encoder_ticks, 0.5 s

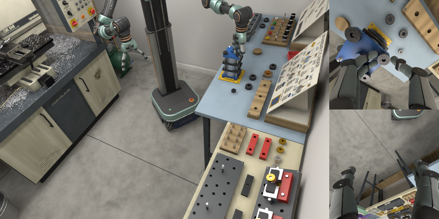R joints 7 41 118 46 -111 -70, 438 -362 1097, 12 2 -99, 0 100 2, 126, tips 0 -75 146, 12 74 147, -12 74 147. L joints 50 -3 49 -2 -100 167, 654 204 1047, 0 0 -100, 96 -27 -1, 28, tips 0 23 145, 12 -22 146, -12 -22 147. Torso joints 892. Base. Camera 1538 -546 1866, -65 18 -74, 41 90 -15
2125,2512,3394,2568,790,1250,126,0,-75,146,12,74,147,-12,74,147,2620,2009,2608,2022,914,3946,28,0,23,145,12,-22,146,-12,-22,147,892,0,0,2048

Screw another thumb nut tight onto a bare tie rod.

2125,2512,3394,2568,790,1250,126,0,-75,146,12,74,147,-12,74,147,2622,2008,2605,2021,915,3945,20,0,19,145,12,-19,146,-12,-18,147,892,0,0,2048
